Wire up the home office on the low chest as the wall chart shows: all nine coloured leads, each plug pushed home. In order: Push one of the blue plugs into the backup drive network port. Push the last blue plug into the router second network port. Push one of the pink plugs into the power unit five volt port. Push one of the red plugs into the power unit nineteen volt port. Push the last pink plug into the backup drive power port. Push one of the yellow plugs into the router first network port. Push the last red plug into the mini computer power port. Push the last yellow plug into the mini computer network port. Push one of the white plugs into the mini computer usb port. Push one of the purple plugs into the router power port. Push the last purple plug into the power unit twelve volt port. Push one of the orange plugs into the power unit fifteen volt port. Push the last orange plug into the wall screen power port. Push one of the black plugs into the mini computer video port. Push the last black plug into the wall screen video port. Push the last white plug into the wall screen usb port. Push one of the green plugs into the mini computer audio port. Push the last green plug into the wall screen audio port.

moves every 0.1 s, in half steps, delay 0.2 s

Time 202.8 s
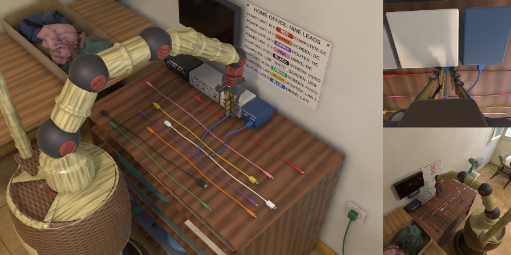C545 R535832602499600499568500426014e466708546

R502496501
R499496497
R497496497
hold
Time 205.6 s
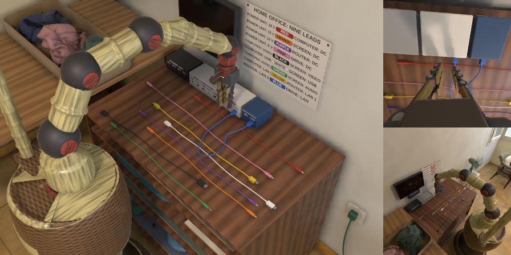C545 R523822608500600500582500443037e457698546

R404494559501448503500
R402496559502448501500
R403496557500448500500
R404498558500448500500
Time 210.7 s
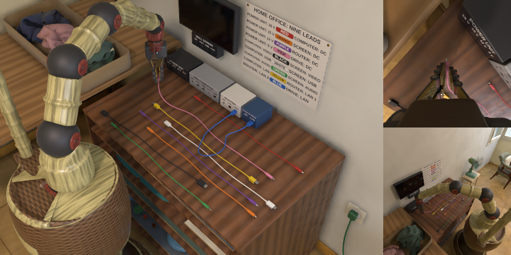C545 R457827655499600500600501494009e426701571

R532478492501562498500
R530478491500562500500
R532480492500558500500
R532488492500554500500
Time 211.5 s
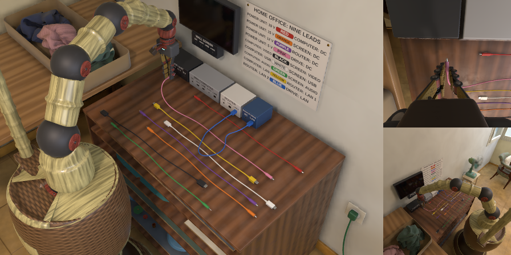C545 R470826653500600500569500428009e432703571

R516526513
R513506510
R512494507
R507494505
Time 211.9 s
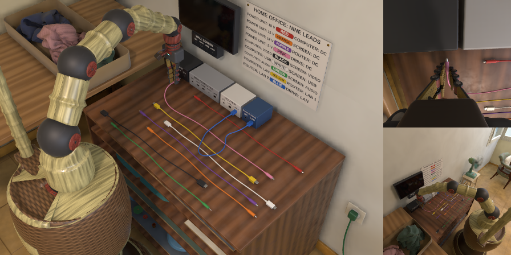C545 R475832657500600500568500426009e435710574

R504500502
hold
hold
hold
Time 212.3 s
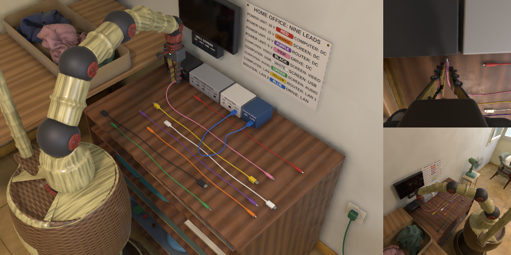C545 R475833658500600500568500426009e436711575

hold
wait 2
R502494501
R505494504
R508494506
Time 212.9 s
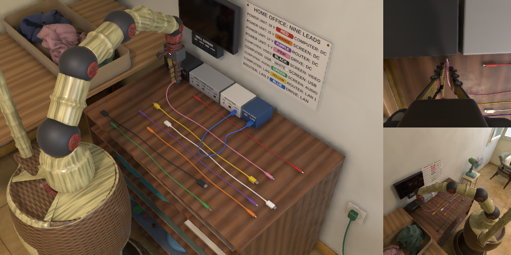C545 R476832658500600500568500426009e436711575

R508496506
R507496503
R507496503
R508494506
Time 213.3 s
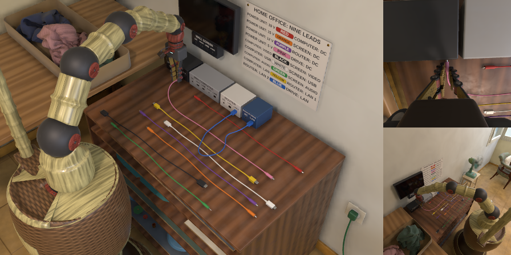C545 R477832660500600500568500426009e436713576

R508494506
R510494506
R510492506
R511492509
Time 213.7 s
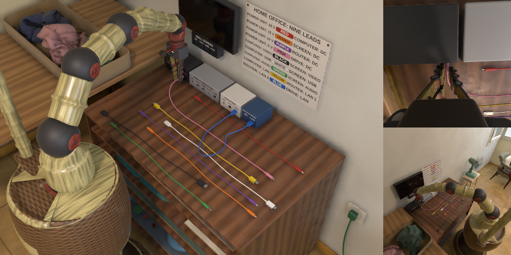C545 R478832661500600499568500427009e437714577

R513492510
Re504530506
hold
hold
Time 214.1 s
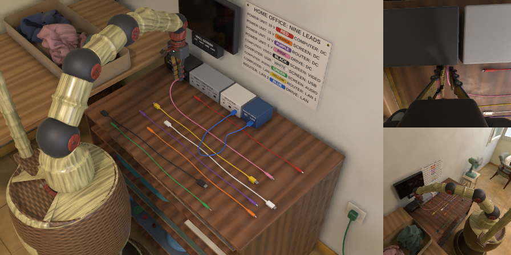C545 R479832662499600499568500427009e438717577

R506492502503502499500
hold
hold
R504494502
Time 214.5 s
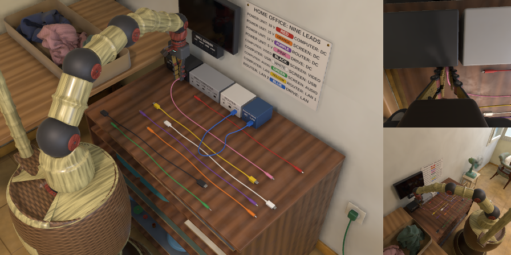C545 R479832662499600499567500426009e438717577

R501494498
R500494496
R498496495
hold
R498496495500500500510
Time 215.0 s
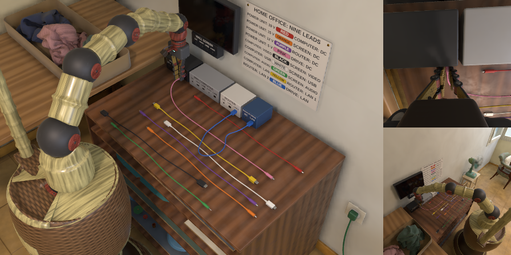C545 R479832662500600500567500426009e438716577

R498494495500500500507
hold
hold
hold
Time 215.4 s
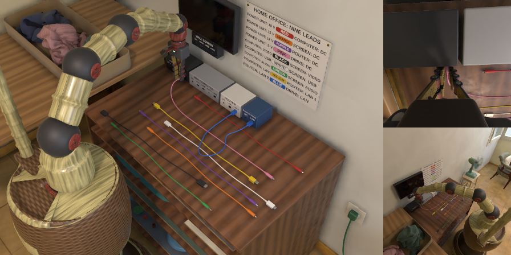C545 R479832662500600500567500426011e438715576

hold
hold
hold
hold
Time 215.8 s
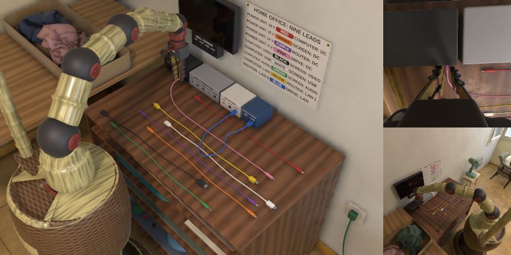C545 R479832662500600500567500426016e438715576

R500478496
R499460493500498500528
R503440488500488500500
R507438479500474500500
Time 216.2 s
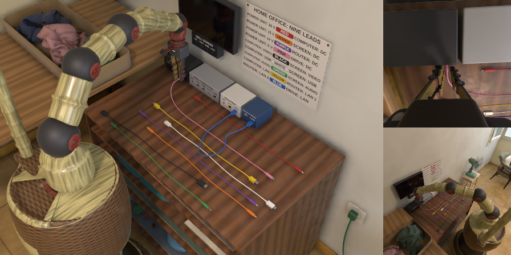C545 R479829662500600500568500426016e437713576

R518450473500458500500
R522472468499448502500
R525488465499442502500
R525488465500438500500
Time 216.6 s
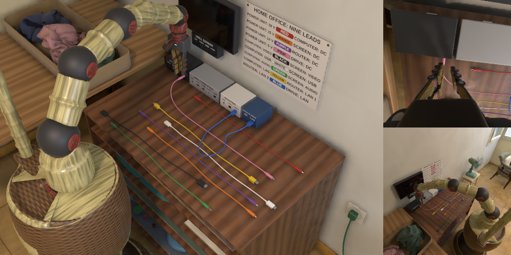C545 R482820657500600500584500446026e438706571

R527484461500438500500
R526482463500438500500
R527486461500438500500
R526488463500438500500
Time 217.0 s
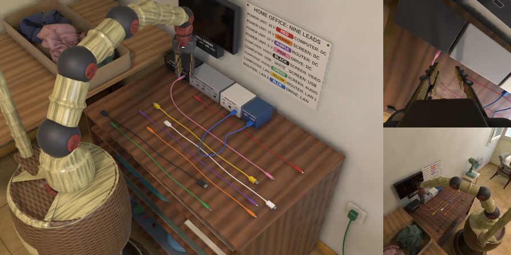C545 R488817649500600500600500493044e440702567

R526486463500440500500
R526484463500440500500
R526484463500438500500
R526488463498440499500
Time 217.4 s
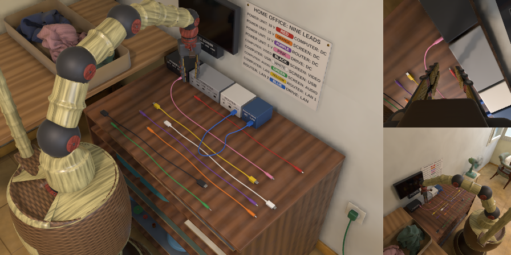C545 R494815642500600501594500535044e442698563

R530494458498446499500
R534502456500456500500
R530510458499472502500
R523510466
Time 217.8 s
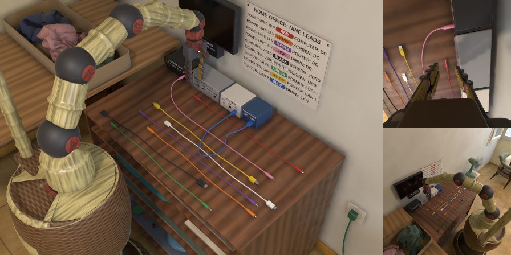C545 R499815635500600500577500564044e445696559

R510506482500498500500
R503500493
hold
hold
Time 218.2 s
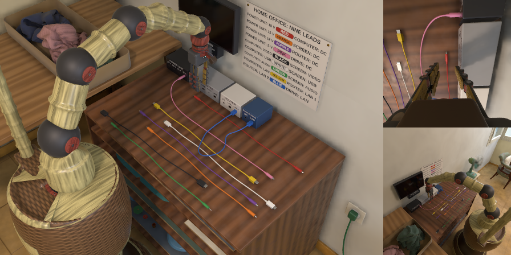C545 R502817631499600500574501568044e447697557

hold
R495504502500500500477
R490514504501500498500
R490532502
R496546500
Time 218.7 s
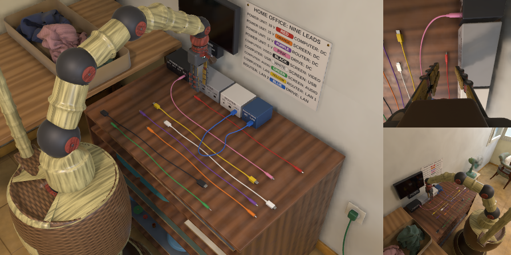C545 R501819632500600500574500568044e446697558

R499558497500500500500
R499562497
R500554496
R500542496
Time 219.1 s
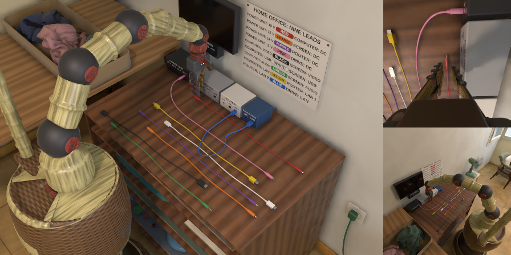C545 R501832632500600499574500567021e448704561

R499526497
R499518497
R499508497
Re501528503
